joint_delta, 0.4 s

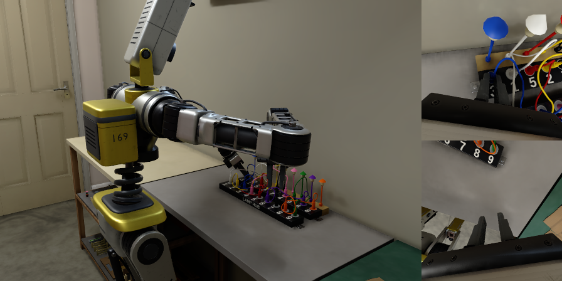R joints 80 68 -83 124 86 -90 20, 354 -264 196, 0 0 -100, 58 -81 0, 25. L joints 84 35 -123 81 53 -25 57, 584 174 45, 54 -21 -81, -36 -93 0, 11. Torso joints 471. Base. Camera -415 -1078 643, 53 81 -27, 84 -55 -1

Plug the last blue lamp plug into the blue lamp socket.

R500495500493501498498500 L482481486468530511477489 T499
